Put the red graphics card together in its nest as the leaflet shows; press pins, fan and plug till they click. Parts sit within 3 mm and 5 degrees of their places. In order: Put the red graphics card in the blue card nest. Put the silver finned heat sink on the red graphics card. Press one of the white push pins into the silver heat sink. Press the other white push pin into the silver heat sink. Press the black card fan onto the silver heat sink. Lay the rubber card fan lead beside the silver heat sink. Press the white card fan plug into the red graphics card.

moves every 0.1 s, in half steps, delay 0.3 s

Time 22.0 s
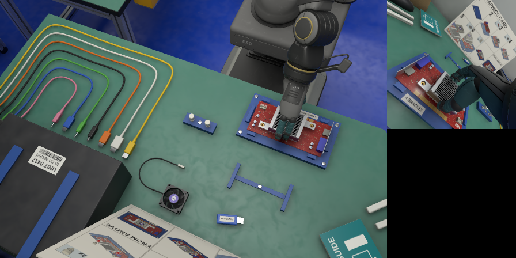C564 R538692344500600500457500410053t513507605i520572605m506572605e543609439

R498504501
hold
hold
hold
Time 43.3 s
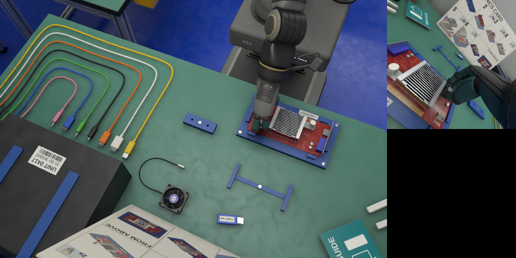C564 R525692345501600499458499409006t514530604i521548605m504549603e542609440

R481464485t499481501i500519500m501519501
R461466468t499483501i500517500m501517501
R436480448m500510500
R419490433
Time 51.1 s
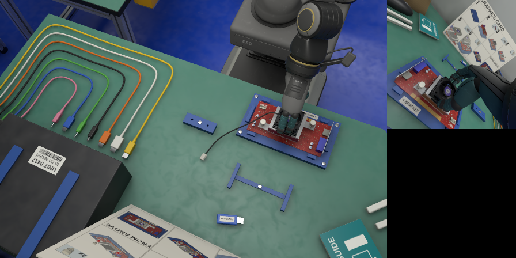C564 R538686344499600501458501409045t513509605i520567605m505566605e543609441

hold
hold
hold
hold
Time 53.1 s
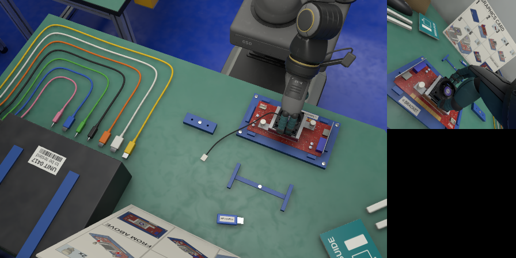C564 R538686344499600501458501409045t513509605i520567605m505566605e543609441

R496512499
R498512499
R498510499
R498510499
R498510501
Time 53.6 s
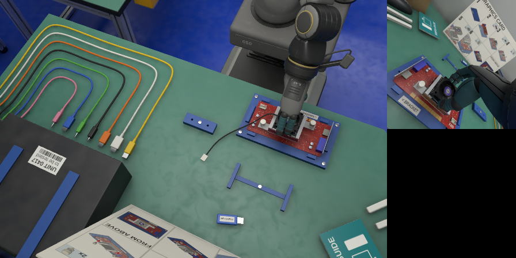C564 R537688344499600501458501409045t513509605i520567605m505566605e543609440

R498512501
R500512500
R500512500500500500500
Rt500520497i500492499m499491498
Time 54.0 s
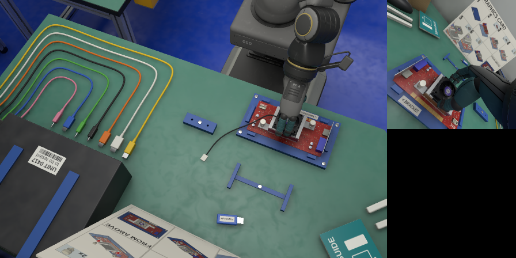C564 R537689344499600501458500409045t513509605i520566605m505566605e543609440

R498510501
hold
Rt501515498i500494499m500493498
R498506499500500500500t500505500i500498500m500498500
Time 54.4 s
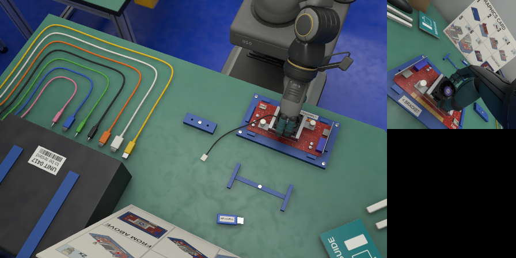C564 R537689344499600500458500409045t513509605i520566605m505566605e543609440

R496502499t500499500i500501500m500501500
R498500499t500499500
Rt500499500i500502500m500502500
R498498501t500498500i500503500m500503500
R498494501t500495500i500507500m500507500
R498482501t500492500i500509500m500509500
R498470499t500496500
R498462499
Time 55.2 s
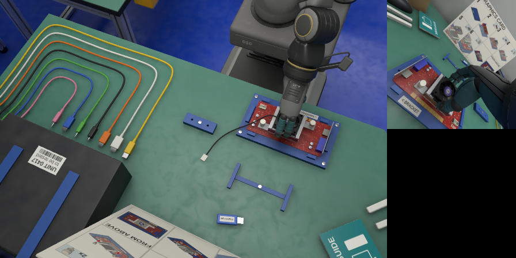C564 R537689344499600500458500409053t513505605i520570605m505570605e543609440

R498466501
R500478500
hold
hold
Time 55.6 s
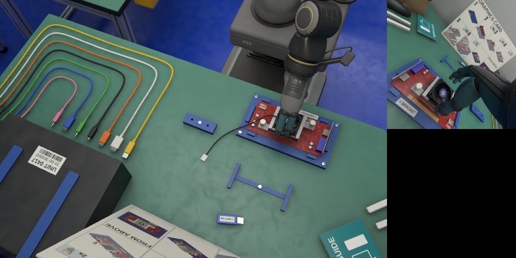C564 R537684344499600500458499409064t513500605i520577605m505577605e543609442

R498498501
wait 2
Rt500499500i499502500m500496500
Rt500496500i497506500m499479493
Rt500492499i494509499m499466478
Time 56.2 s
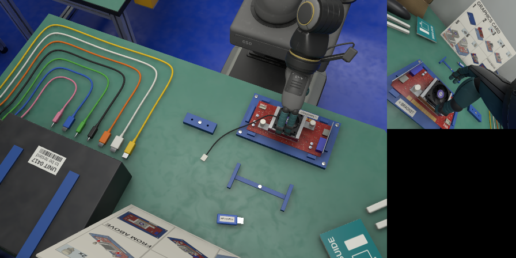C564 R537682344499600500458499409064t513501605i520577605m505577605e543609443

Rt500490499i494509499m500466466
Rm501480466
hold
hold
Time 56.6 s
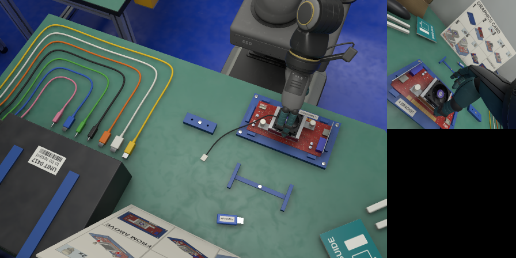C564 R537682344499600500458499409059t513493604i515586605m504544585e543609443

Ri499500500m500499497
hold
hold
R485502498501498502500t500507501i500498501
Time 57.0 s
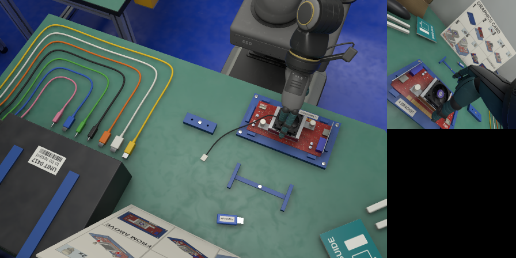C564 R537682344499600500458499409060t513490603i513589604m505536563e543609443

R470502499502494508500t500512501i500492501
R451504496504488513500t500515501i500489501
R434506497506482519500t500513500i500488500
R417508496507476523500t500512500i500488500
R407510497508474527500t500514500i500487500
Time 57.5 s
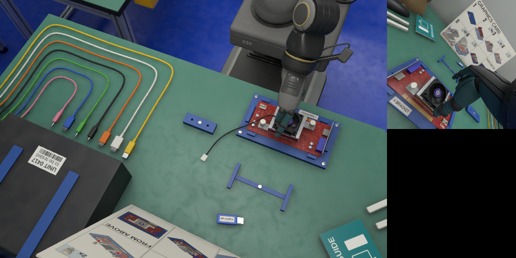C564 R534682344497600501460499408049t513498604i513583605m505536563e543609443

R405512497509474529500t500515500i500487500
R410518498508476527500i500488500
R432530498506482521500t500508500i500488500
R458542498502488514500t500500499i500495500
